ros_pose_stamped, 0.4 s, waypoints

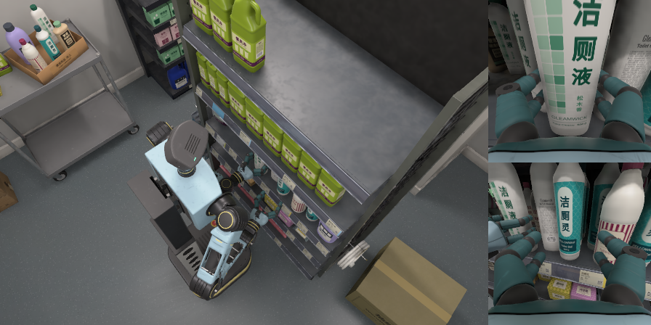R 325 -180 106, 96 27 0, 27 -96 0, 80, tips 18 -48 131, 19 48 131, -19 48 131, -19 -48 131. L 430 15 100, 100 1 0, 1 -100 0, 65, tips 18 40 131, 19 -41 131, -19 -41 131, -19 41 131. Base. Camera -140 -624 1655, 28 39 -88, 77 -63 -3
right_pose: {position: {x: 0.3245, y: -0.1797, z: 0.1059}, orientation: {x: -0.701, y: -0.097, z: -0.700, w: 0.097}}
right_gripper: {position: 0.0798}
right_thumb: {thumb_x: 0.0185, thumb_y: -0.0480, thumb_z: 0.1310}
right_index: {index_x: 0.0186, index_y: 0.0479, index_z: 0.1309}
right_middle: {middle_x: -0.0186, middle_y: 0.0482, middle_z: 0.1312}
right_ring: {ring_x: -0.0186, ring_y: -0.0479, ring_z: 0.1313}
left_pose: {position: {x: 0.4299, y: 0.0149, z: 0.0997}, orientation: {x: -0.707, y: -0.002, z: -0.707, w: 0.002}}
left_gripper: {position: 0.0648}
left_thumb: {thumb_x: 0.0181, thumb_y: 0.0403, thumb_z: 0.1307}
left_index: {index_x: 0.0186, index_y: -0.0407, index_z: 0.1313}
left_middle: {middle_x: -0.0186, middle_y: -0.0409, middle_z: 0.1313}
left_ring: {ring_x: -0.0186, ring_y: 0.0411, ring_z: 0.1312}
base: {forward: 0.0000, left: 0.0000, turn_left: 0.000}

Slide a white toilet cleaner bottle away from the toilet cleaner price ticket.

right_pose: {position: {x: 0.3242, y: -0.1788, z: 0.1062}, orientation: {x: -0.701, y: -0.098, z: -0.699, w: 0.102}}
right_gripper: {position: 0.0799}
right_thumb: {thumb_x: 0.0188, thumb_y: -0.0489, thumb_z: 0.1313}
right_index: {index_x: 0.0186, index_y: 0.0476, index_z: 0.1310}
right_middle: {middle_x: -0.0186, middle_y: 0.0485, middle_z: 0.1312}
right_ring: {ring_x: -0.0186, ring_y: -0.0480, ring_z: 0.1313}
left_pose: {position: {x: 0.4299, y: 0.0149, z: 0.0957}, orientation: {x: -0.707, y: -0.003, z: -0.707, w: 0.004}}
left_gripper: {position: 0.0742}
left_thumb: {thumb_x: 0.0181, thumb_y: 0.0456, thumb_z: 0.1308}
left_index: {index_x: 0.0186, index_y: -0.0469, index_z: 0.1315}
left_middle: {middle_x: -0.0186, middle_y: -0.0472, middle_z: 0.1314}
left_ring: {ring_x: -0.0186, ring_y: 0.0472, ring_z: 0.1314}
base: {forward: 0.0003, left: -0.0003, turn_left: 0.000}
